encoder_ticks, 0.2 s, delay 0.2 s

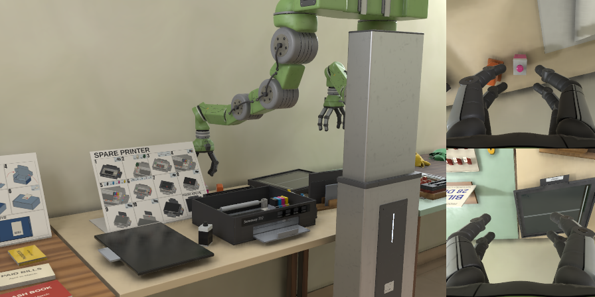R joints 29 -10 85 39 120 149 1, 467 -408 286, 0 0 -100, 0 100 0, 99, tips 19 -58 146, 18 58 146, -18 57 147, -18 -57 146. L joints 1 24 35 28 34 -106 -75, 618 202 119, 0 0 -100, 31 95 0, 48, tips 18 31 147, 18 -32 147, -18 -32 147, -18 32 147. Torso joints 822. Base. Camera -1059 1250 567, 81 -56 -17, -56 -83 0
2375,1933,3011,2489,3408,3739,2057,99,19,-58,146,18,58,146,-18,57,147,-18,-57,146,2055,2327,2448,2368,2434,837,1197,48,18,31,147,18,-32,147,-18,-32,147,-18,32,147,822,0,0,2048

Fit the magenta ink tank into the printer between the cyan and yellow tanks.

2375,1934,3010,2488,3408,3739,2058,99,19,-58,146,18,58,147,-18,57,147,-18,-58,146,2054,2327,2442,2369,2428,848,1195,48,18,31,147,18,-33,147,-18,-32,147,-18,32,147,822,0,0,2048
